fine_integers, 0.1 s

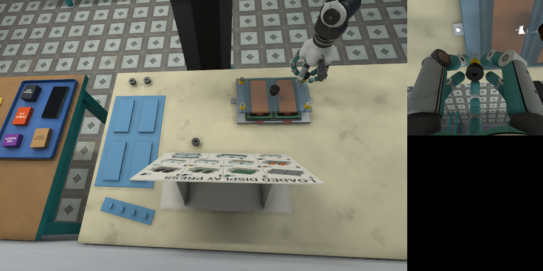R 418 394 83, 0 0 -100, -85 -53 0, 38, tips 0 -27 147, 26 -9 146, 16 22 147, -16 22 147, -25 -8 146. Base. Camera 930 109 739, -39 -10 -92, -3 99 -10
41828,39426,8347,27482,-15203,43,3823,0,-2712,14687,2592,-854,14625,1591,2224,14667,-1560,2189,14666,-2542,-805,14616,0,0,0

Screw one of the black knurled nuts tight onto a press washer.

41879,39438,8331,27530,-15118,31,3795,0,-2654,14684,2595,-903,14626,1629,2230,14610,-1523,2131,14667,-2556,-802,14612,4,0,1
